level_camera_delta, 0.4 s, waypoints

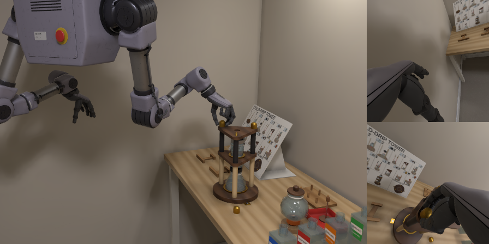R 160 404 1411, 0 100 0, 100 0 -3, 25, tips 15 27 124, 22 66 125, 5 67 125, -12 42 56, -28 40 51. L -470 416 1558, 1 100 0, -47 0 -88, 96, tips 15 12 123, 26 -105 124, 5 -106 125, -16 -106 122, -40 -102 103. Base. Camera 706, 0 27 96, 100 1 0

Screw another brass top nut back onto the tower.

R499501499500397500505t500498500i500502500m500502500r500499505l501498506 L500501500500499501500 B500500500
